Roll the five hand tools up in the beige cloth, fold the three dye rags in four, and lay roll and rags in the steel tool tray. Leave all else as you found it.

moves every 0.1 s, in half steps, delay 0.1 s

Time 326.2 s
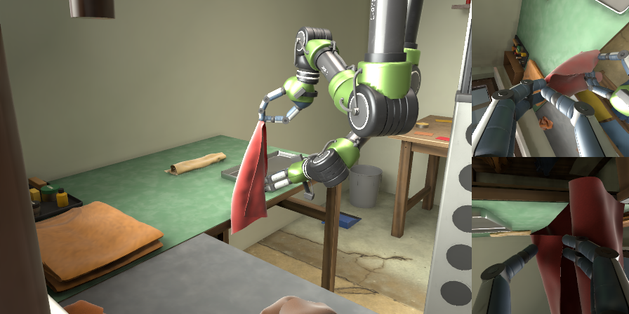C518 R520610531420542543453500412037t500472645i512527646m488527646e612540538 L520563525428568512567573488000t500495641i512485646m488485645e568540441

R493498507500504500500
hold
hold
hold
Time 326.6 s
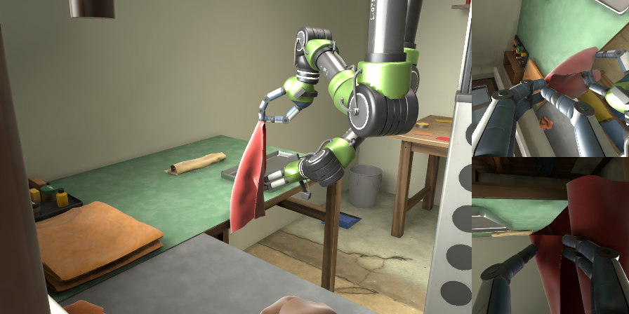C518 R519610532421542545451500413037t500472645i512527646m488527646e610540537 L520563525428568512567573488000t500495641i512485646m488485645e568540441

hold
hold
hold
hold
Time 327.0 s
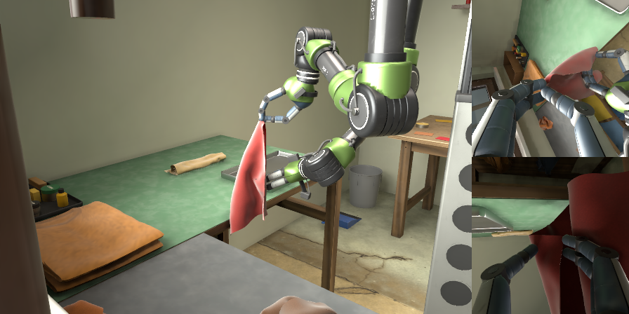C518 R519610532421542545451500413037t500472645i512527646m488527646e610540537 L520563525428568512567573488000t500495641i512485646m488485645e568540441

hold
hold
hold
hold
